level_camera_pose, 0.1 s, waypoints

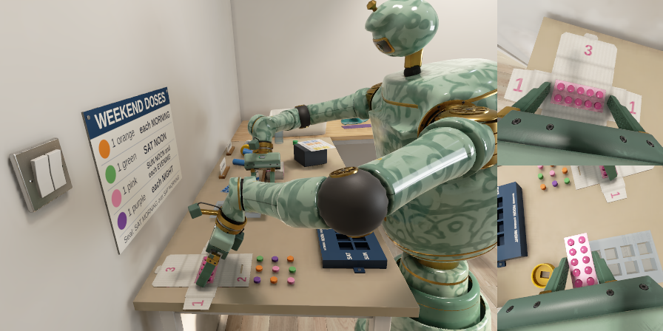R 14 406 880, -5 86 -50, -100 -1 9, 44. L -136 466 622, -49 87 5, 9 0 100, 107. Base. Camera 1283, -3 34 94, 100 8 0
R503602470495586450400499509044 L466616405451587505509500600107 B500500500

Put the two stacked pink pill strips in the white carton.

R503601470495586450400499509041 L466617406451587504509500600107 B500501501
